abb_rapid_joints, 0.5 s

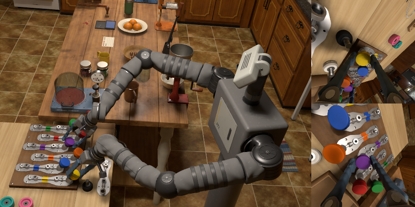R joints 97 34 -125 80 77 -53 -161, 739 -281 14, 56 -12 -82, 71 -44 55, 46. L joints 75 2 -89 62 -152 73 153, 726 -78 14, 56 -12 -82, 81 27 52, 46. Camera 712 994 1346, -22 -73 -65, -97 21 9
T_ROB_R: MoveAbsJ [97.0,33.6,-125.1,80.2,76.5,-53.2,-161.3], vmax, fine, tool0;
T_ROB_R: g_MoveTo 45.8;
T_ROB_L: MoveAbsJ [75.3,2.0,-88.9,61.6,-152.5,72.8,152.5], vmax, fine, tool0;
T_ROB_L: g_MoveTo 45.7;

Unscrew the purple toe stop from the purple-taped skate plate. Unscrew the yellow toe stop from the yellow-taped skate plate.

T_ROB_R: MoveAbsJ [97.4,33.9,-125.2,81.1,75.8,-53.6,-162.2], vmax, fine, tool0;
T_ROB_R: g_MoveTo 56.0;
T_ROB_L: MoveAbsJ [75.3,2.4,-88.6,62.4,-153.0,73.6,154.2], vmax, fine, tool0;
T_ROB_L: g_MoveTo 55.8;
